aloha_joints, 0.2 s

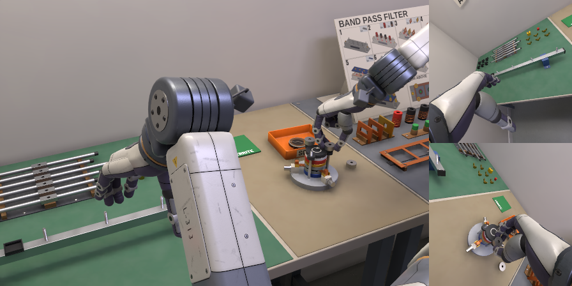R joints 118 40 -119 128 -118 64 -91, 485 -108 95, -1 0 -100, 99 12 -1, 16, tips 15 30 124, 24 62 125, 6 61 124, -10 40 62, -21 39 56. L joints 23 79 16 115 81 -97 22, 438 445 242, 0 0 -100, -100 0 0, 96, tips 15 12 123, 21 -106 124, 4 -106 125, -13 -107 122, -28 -104 102. Torso joints 628. Base. Camera -7 771 665, 61 -62 -50, -72 -70 -1
[0.403, 1.371, 0.285, 2.010, 1.410, -1.686, 0.377, 1.00, 0.015, 0.012, 0.123, 0.021, -0.106, 0.124, 0.004, -0.106, 0.125, -0.013, -0.107, 0.122, -0.028, -0.104, 0.102, 2.066, 0.697, -2.072, 2.229, -2.051, 1.115, -1.581, 0.17, 0.015, 0.030, 0.124, 0.024, 0.062, 0.125, 0.006, 0.061, 0.124, -0.010, 0.040, 0.062, -0.021, 0.039, 0.056, 0.628, 0.000, 0.000, 0.000]

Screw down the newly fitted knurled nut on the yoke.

[0.402, 1.371, 0.285, 2.009, 1.410, -1.686, 0.376, 1.00, 0.015, 0.012, 0.123, 0.021, -0.106, 0.124, 0.004, -0.106, 0.125, -0.013, -0.107, 0.122, -0.028, -0.104, 0.102, 2.047, 0.517, -2.032, 2.164, -1.934, 1.438, -1.081, 0.01, 0.016, 0.043, 0.120, 0.023, 0.056, 0.123, 0.005, 0.054, 0.122, -0.010, 0.040, 0.059, -0.020, 0.040, 0.055, 0.628, 0.000, 0.000, 0.000]
